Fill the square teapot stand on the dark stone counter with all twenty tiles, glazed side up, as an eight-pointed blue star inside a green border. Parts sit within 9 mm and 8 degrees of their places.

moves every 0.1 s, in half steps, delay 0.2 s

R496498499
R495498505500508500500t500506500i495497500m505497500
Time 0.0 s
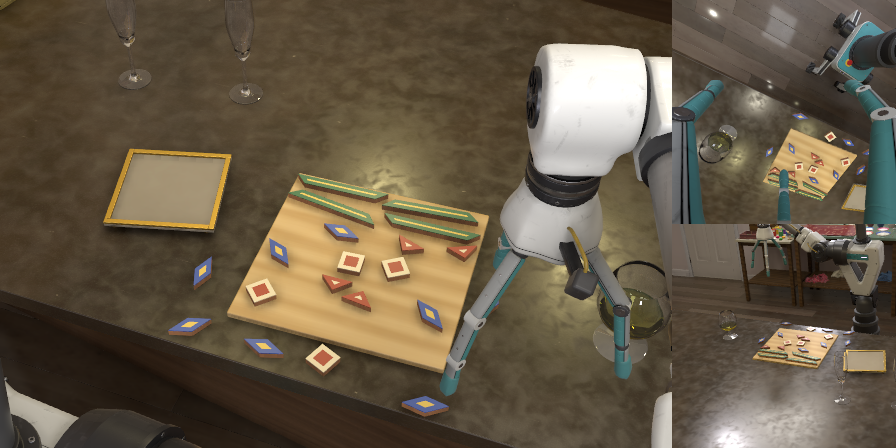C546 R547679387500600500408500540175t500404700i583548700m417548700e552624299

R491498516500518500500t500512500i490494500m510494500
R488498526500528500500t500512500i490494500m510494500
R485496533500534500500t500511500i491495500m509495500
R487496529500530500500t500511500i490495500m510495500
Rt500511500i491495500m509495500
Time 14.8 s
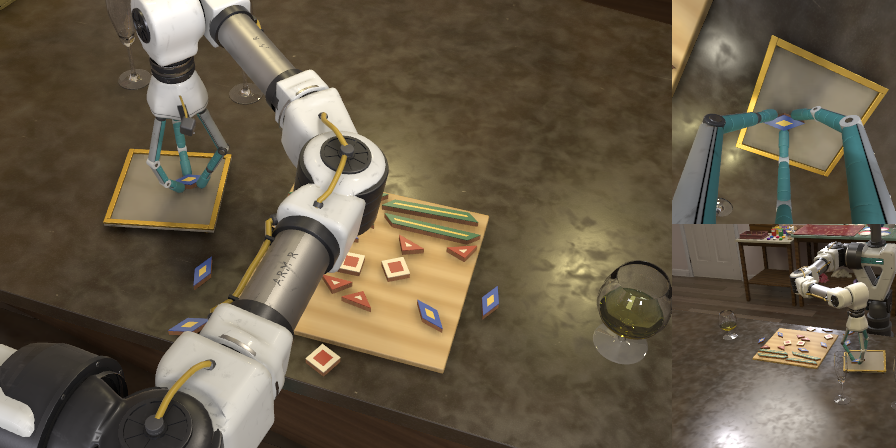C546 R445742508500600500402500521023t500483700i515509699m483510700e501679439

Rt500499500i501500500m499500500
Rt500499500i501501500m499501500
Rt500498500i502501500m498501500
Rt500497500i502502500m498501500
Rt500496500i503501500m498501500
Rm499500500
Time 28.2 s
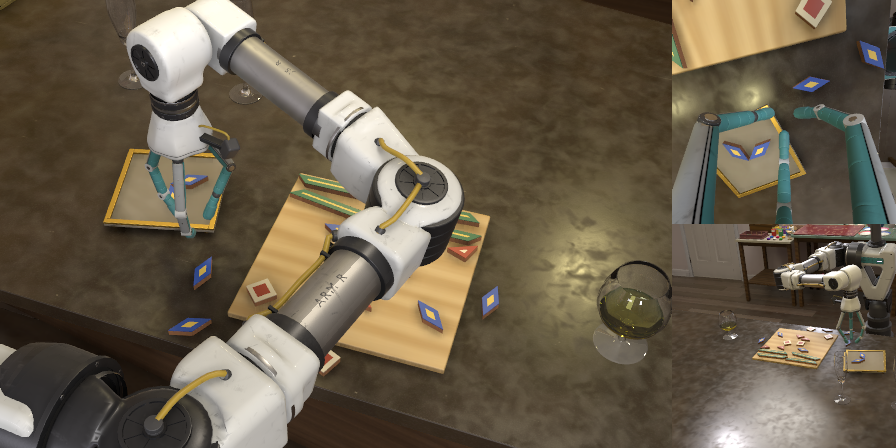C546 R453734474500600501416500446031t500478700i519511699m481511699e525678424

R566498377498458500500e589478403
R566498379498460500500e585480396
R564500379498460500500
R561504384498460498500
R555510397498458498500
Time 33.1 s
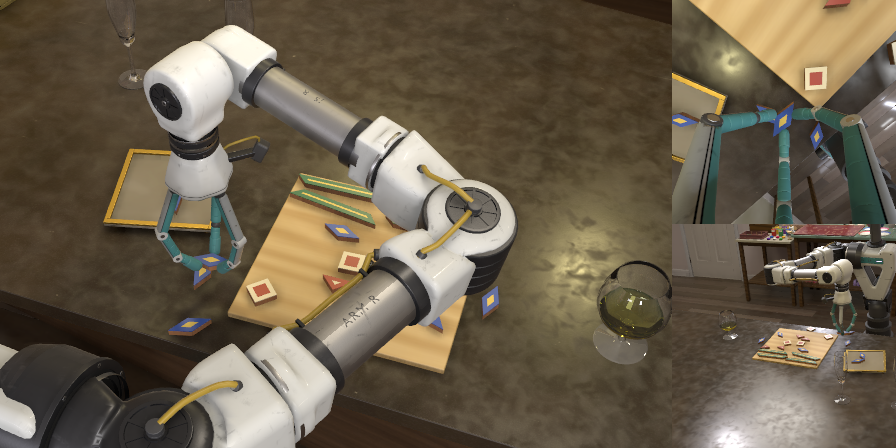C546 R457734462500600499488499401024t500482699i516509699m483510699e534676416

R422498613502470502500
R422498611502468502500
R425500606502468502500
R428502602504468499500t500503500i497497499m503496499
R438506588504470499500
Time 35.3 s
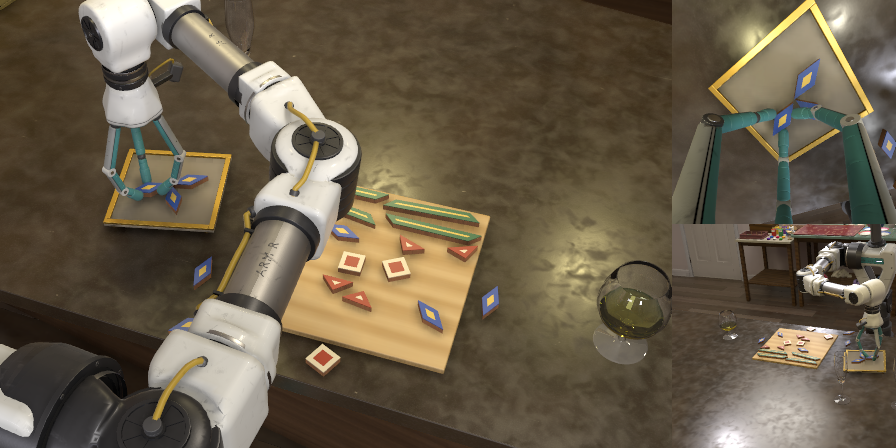C546 R430741503500600500532500405025t500481700i516508699m483509699e494677441

hold
hold
hold
Rt500503499i498498499m503498499
Rt500501500i499499500m501499500
Rt500499500i501500500m499500500
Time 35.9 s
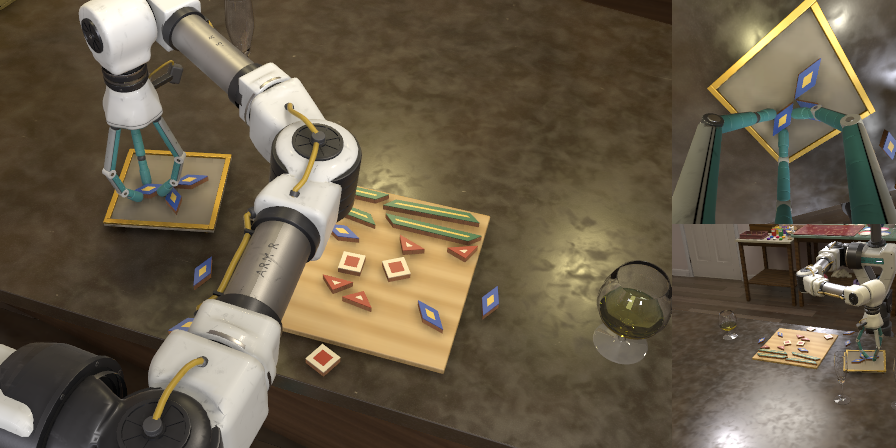C546 R430742503500600500532500405025t500481700i517509699m483509699e494677441

Rt500498500i501501500m499501500
Rt500498500i502501500m498501500
Rt500498500i502501500m498501500
hold
hold
R498496498i500501500
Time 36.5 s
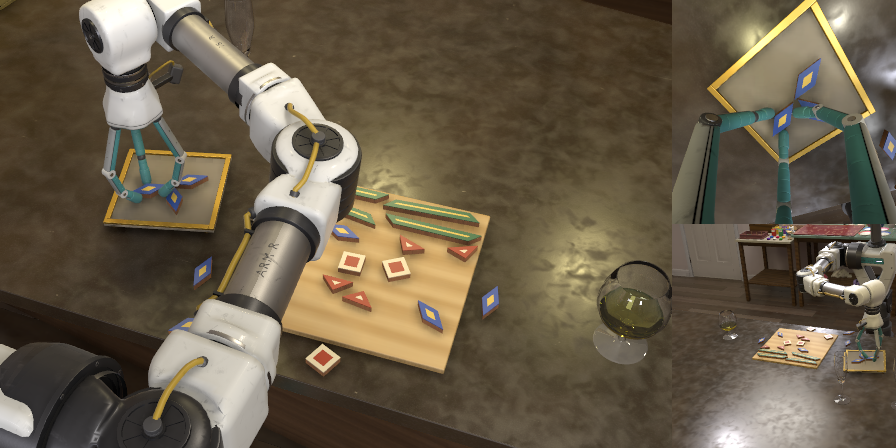C546 R430742503500600500532500405030t500478700i519510699m481510700e494677441

R498486498
R499474496
R510464490500502500500
R529460481500506500500
R559466465500518500500
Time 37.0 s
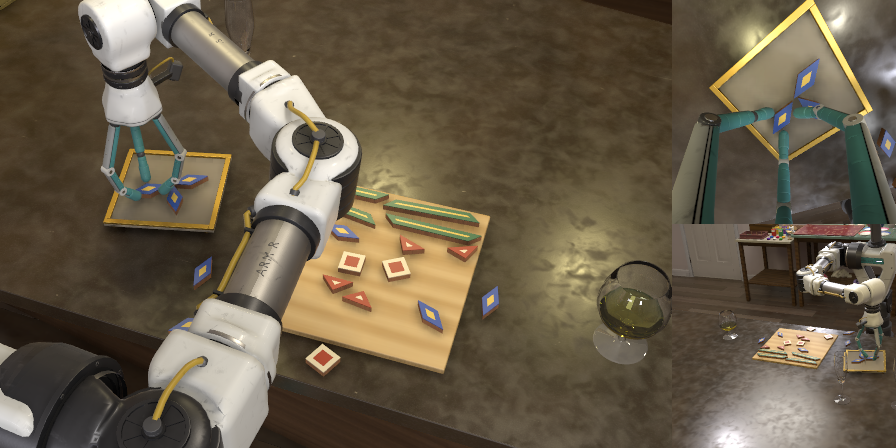C546 R430739503500600500532500405031t500478700i519511699m481511700e494676441

R587474450500532500500
R607486437500542500500
R618492429500544500500
R621496424498544500500
R623498424498544500500
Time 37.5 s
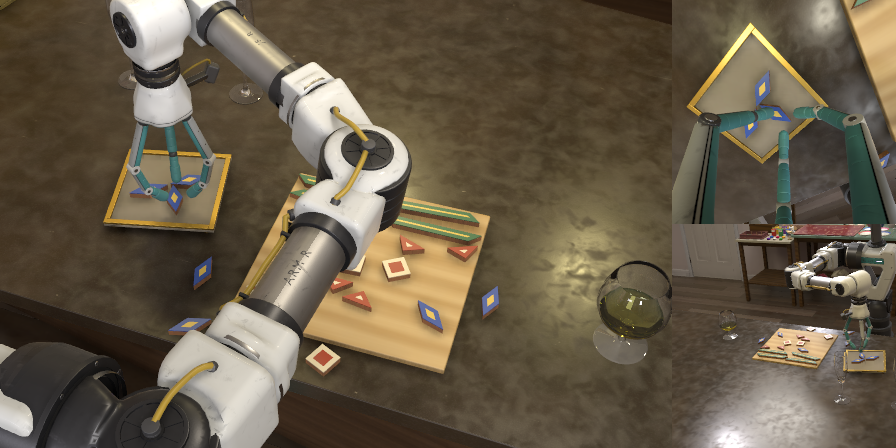C546 R448734493500600501511501401031t500478700i519511699m481511700e513674433

R623498426498546500500
R625498425498546500500
R623498426498546498500
R623498426498546498500
R623498426498544498500
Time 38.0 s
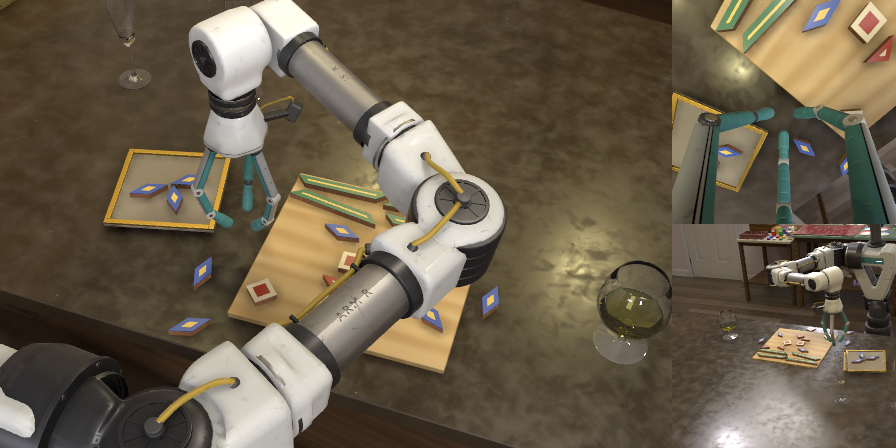C546 R471734479499600501482501402031t500478700i519511699m481511700e531676419

R623498426498544500500e576502387
R623498426500544500500
R623498426500546500500
R623496426500546498500
R623498426498546498500
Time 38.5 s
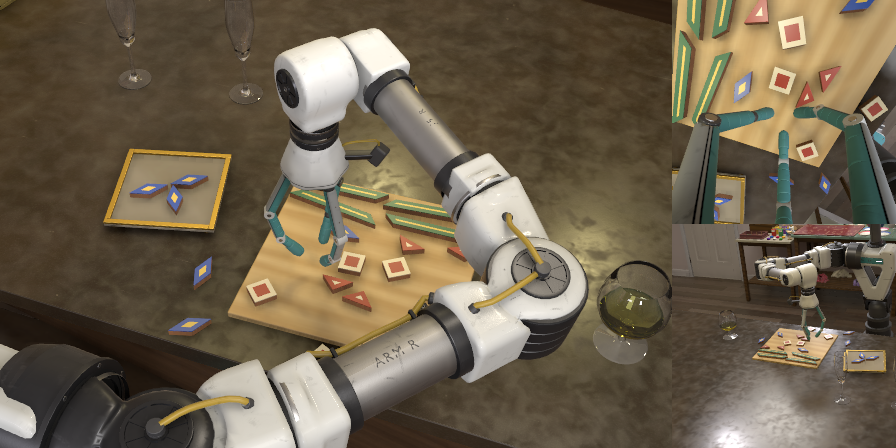C546 R497734464499600501452500412031t500478700i519511699m481511700e548677396

R620498428498544498500
R614500431498544500500
R599502440500544500500
R583506449500544500500
R557510464500534498500
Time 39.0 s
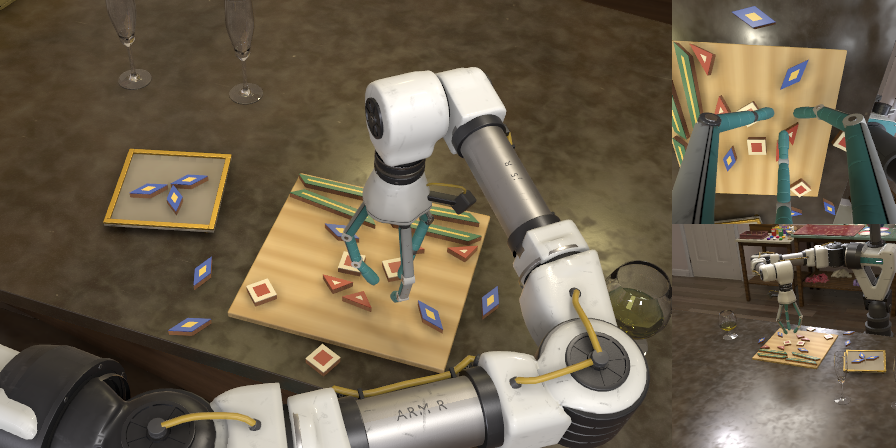C546 R522734450499600500427500432031t500478700i519511699m481511700e558678372

R537512477500522498500e504500465
R516510489e501498484
R505504495
hold
hold
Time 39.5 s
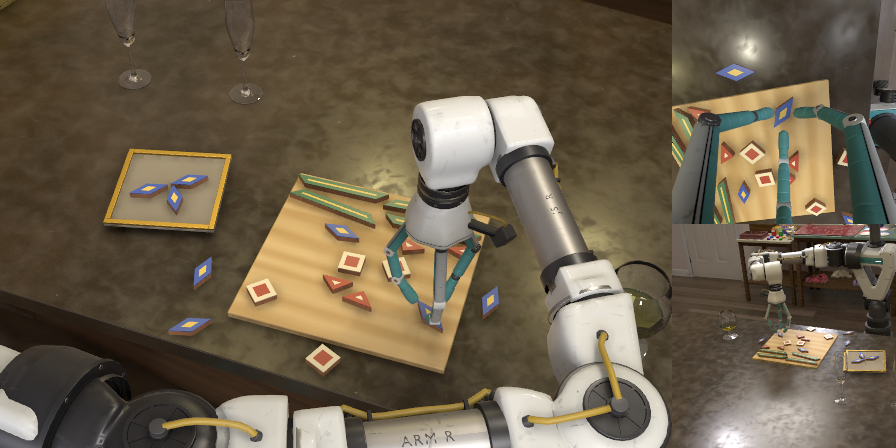C546 R532737444500600500415500447031t500478700i519511699m481511700e560678360

hold
R498508498498502500500t500498500i502501500m498502500
R498518498
R498524498m499501500
R498522498
R498516498
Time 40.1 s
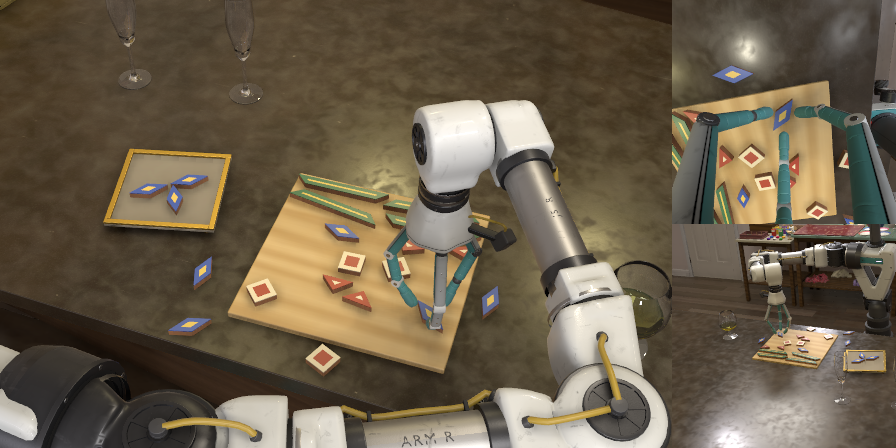C546 R533739443500600500415499448035t500476700i521512700m479512700e560679360

R498510498
hold
hold
hold
R498498500t500504500i497499500m503498500
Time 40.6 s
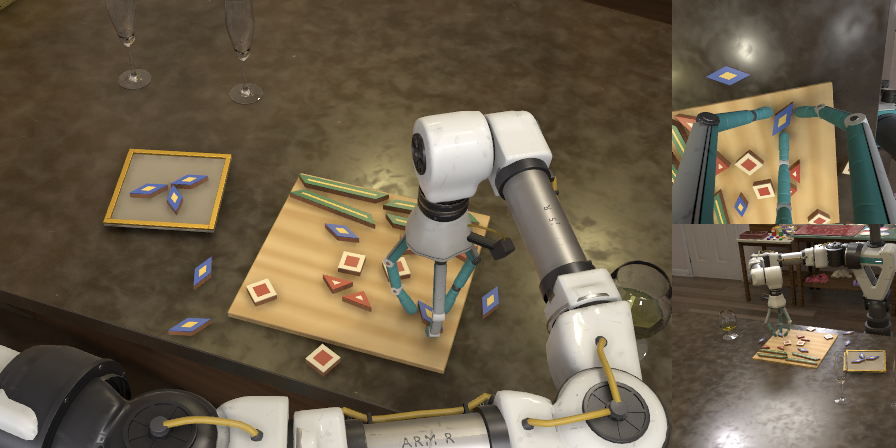C546 R533742443500600499415499448035t500476700i521512700m479512700e560680359

Rt500506500i495498500m505497500
Rt500506500i496498500
Rt500506500i496497500m505497500
Rt500502500i496497500m501500500
Rt500504499i497498499m504498499
Rt500505498i496497498m505496498
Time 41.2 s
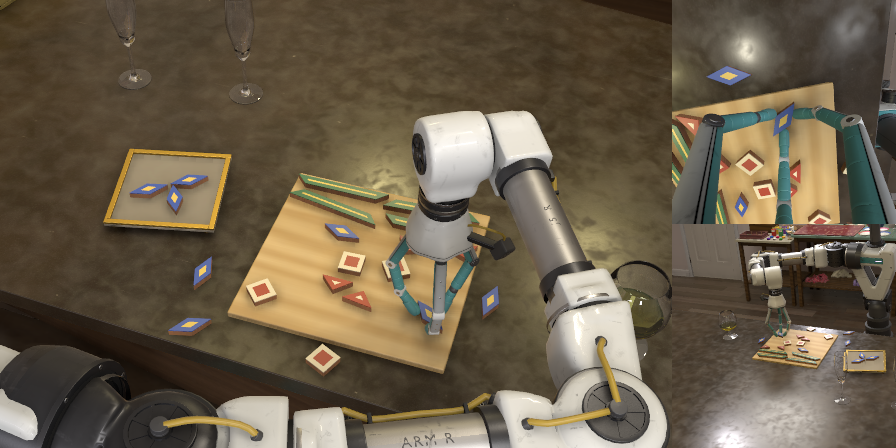C546 R533742443500600499415499448025t500482700i517510700m484510700e560680359

hold
R498496498
R498488498
R496478499
R487466506
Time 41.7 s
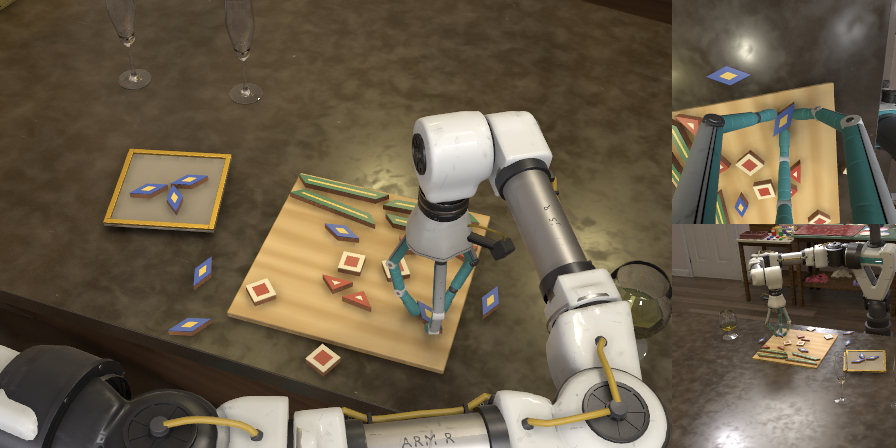C546 R533742443500600499415499448024t500482700i516510699m484510700e560680359

R474460515500502500500
R451460533500504498500
R425466550500506498500
R404476565500506500500
R391486574500506500500e472492608
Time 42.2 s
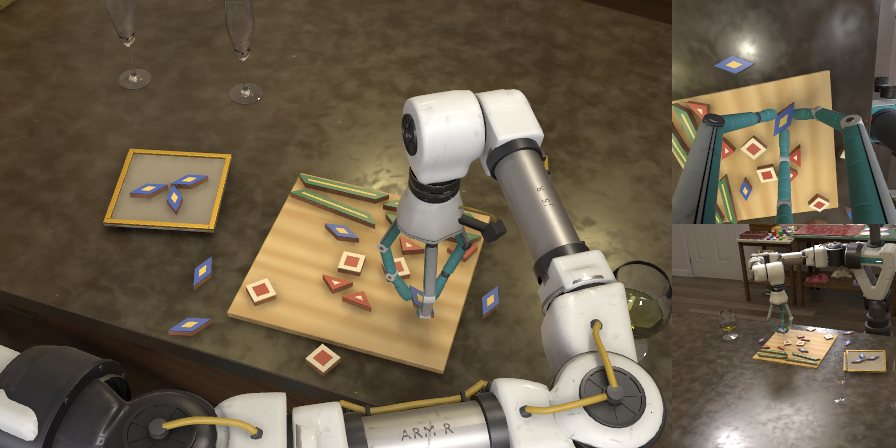C546 R528736446500600500414500449024t500482700i516510699m484510700e559678363

R385492577500506500500e466492609
R383496577500506500500
R383498577502508500500
R384498579502508500500
R386498579502508500500
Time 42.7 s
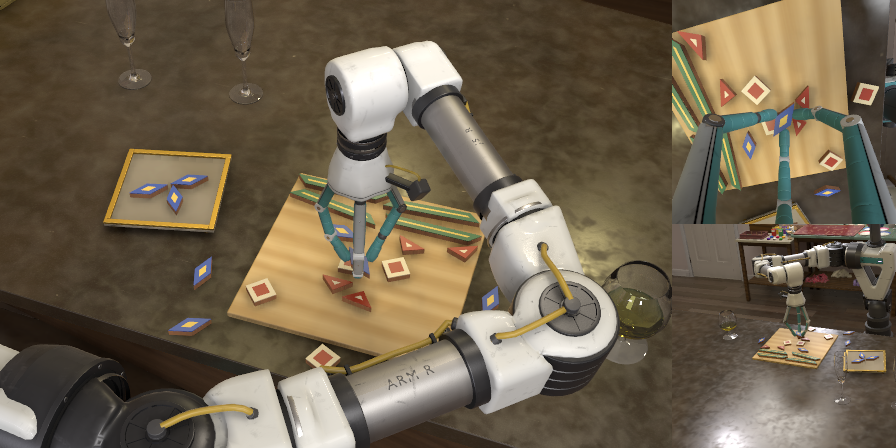C546 R507734462500600499412500453024t500482700i516510699m484510700e553676385

R386498579
R385498577500506502500
R383498577502506502500
R383496577502508500500
R384496579502508500500
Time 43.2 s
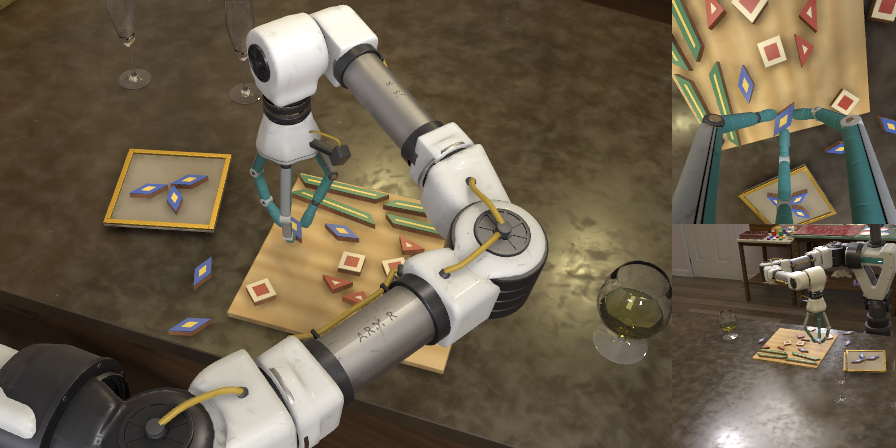C546 R484734478500600499410500457024t500482700i516510699m484510700e540676408

R384496579502508500500
R386498579m504495498
R385498577502506500500
R385498577502506500500
R389500574502508500500
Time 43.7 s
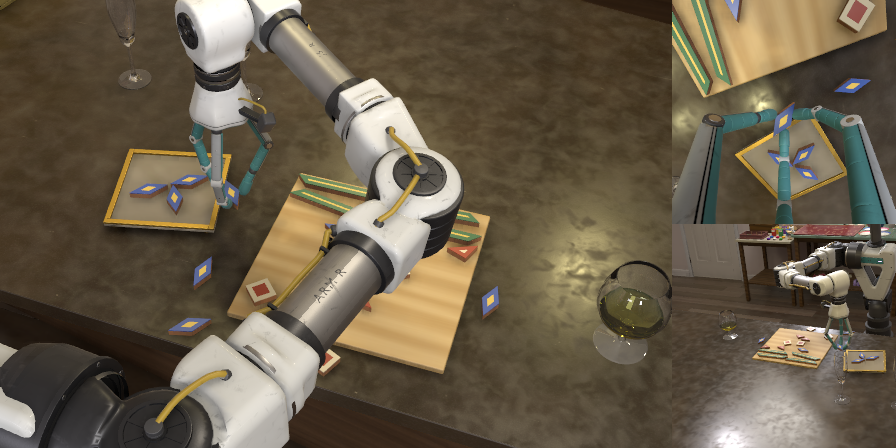C546 R460734495500600499408500462024t500482700i516510699m484509700e521675428

R397502571502508500500
R411508560502508500500
R427512547
R449516531502504502500
R467516520
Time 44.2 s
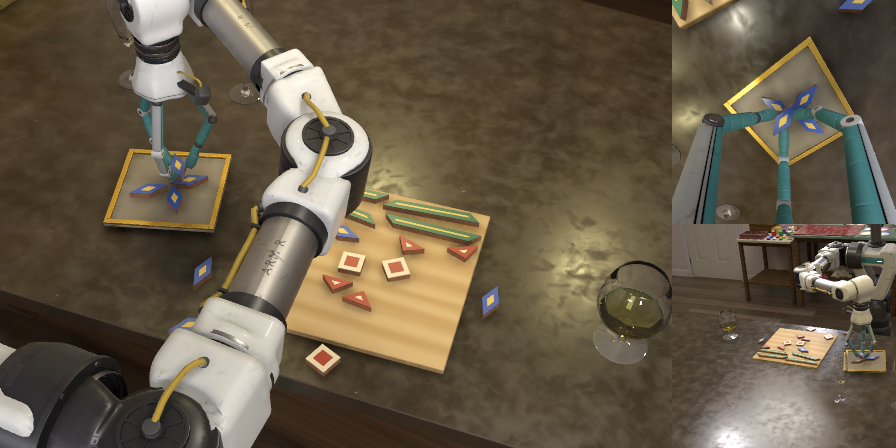C546 R440735509500600499406500467024t500482700i516510699m484509699e497673440

R483512509
hold
hold
hold
hold
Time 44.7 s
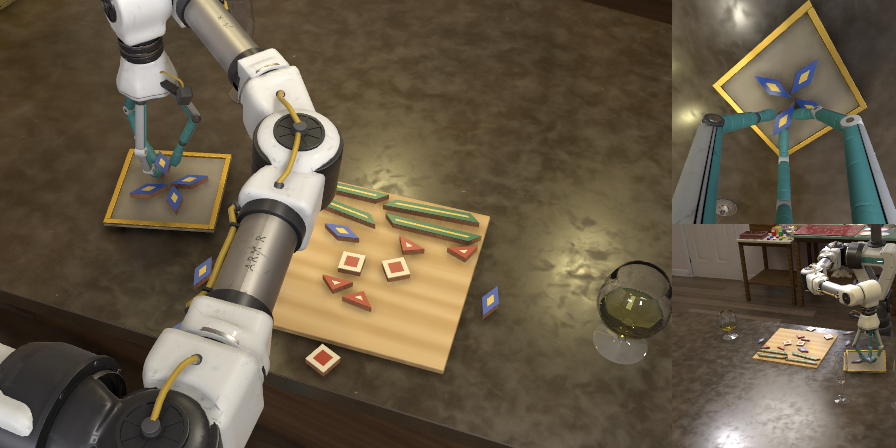C546 R434737513499600500405499468024t500482700i516510699m484509699e489674443

hold
R500502500500498498500
R502508500500496498500
R502514500
R500518500i497496499m504497499
R500516498
R498512498
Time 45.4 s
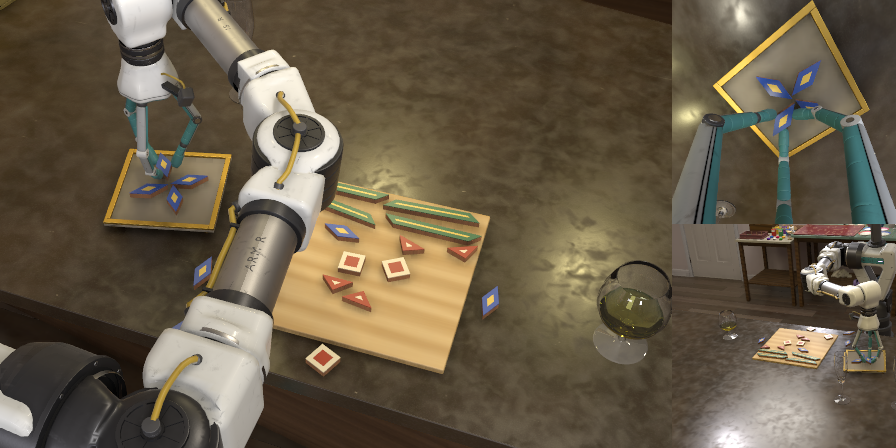C546 R435739513500600500406500466024t500482700i516510699m484509699e489675443

R498506498
hold
R498500498
hold
hold
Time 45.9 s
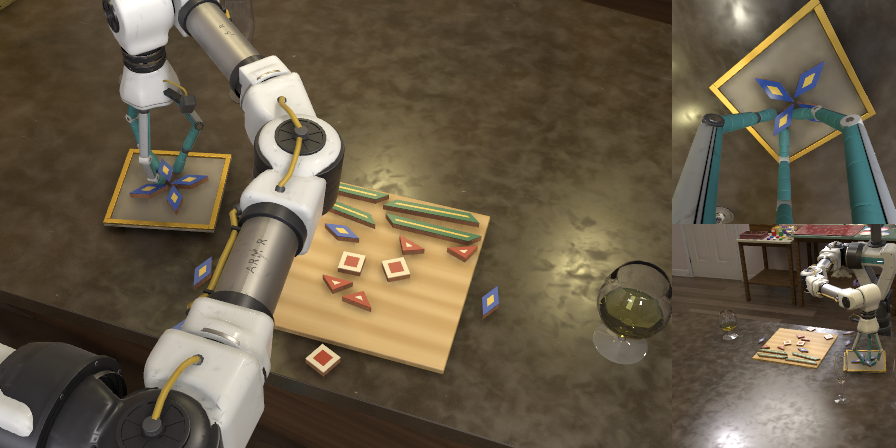C546 R435741513500600500406500466024t500482700i516509699m484509700e490676443

Rt500502499i498498499m502498499
Rt500499500i500500501m500500501
Ri501501500m499501500
Rt500499500i502501500m498501500
Rt500498500i502501499m498501499
Rt500497500i503501500m497501500
Ri501501500m498501500
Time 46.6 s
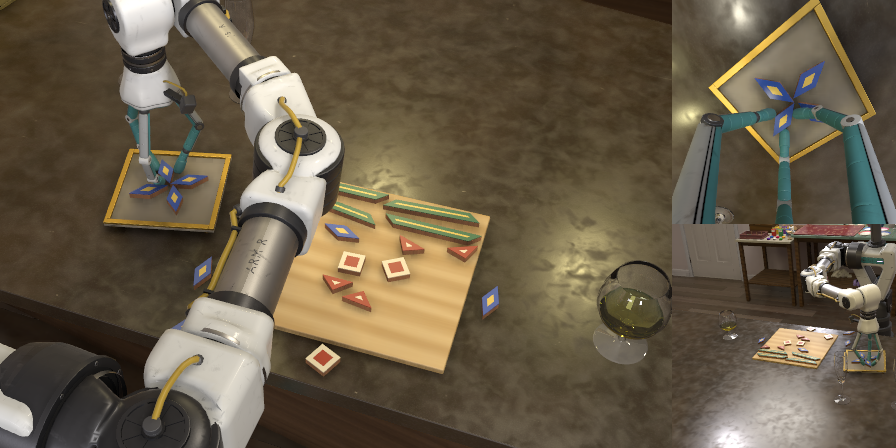C546 R435742513500600500406500466028t500480700i518511700m483511700e490676443

Ri501500500
R498492498
R498480498
R501470494500498500500
R509462482500496500500
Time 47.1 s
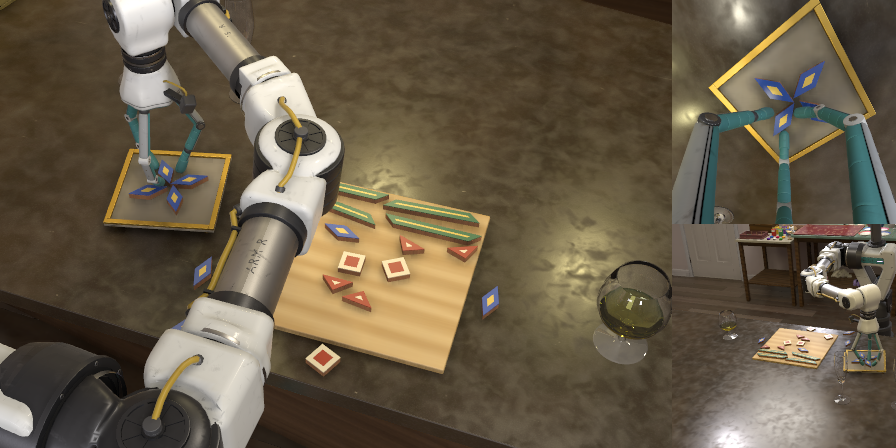C546 R435741513500600500406500466032t500477700i519511699m480512700e490676443

R524466461500490500500
R540470438500484500500
R555480417500476500500
R564488402500472500500
R571494392498470500500
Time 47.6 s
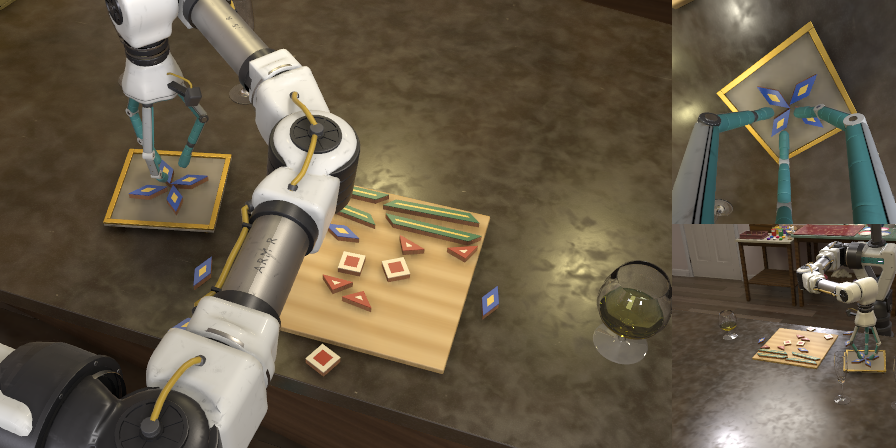C546 R438735508500600500407500462032t500477700i520511699m480512700e496674441

R572496388498470500500
R574498388498470500500
R574498388498470498500
R574498388498470498500e594504423
R572498390498470498500e591502417
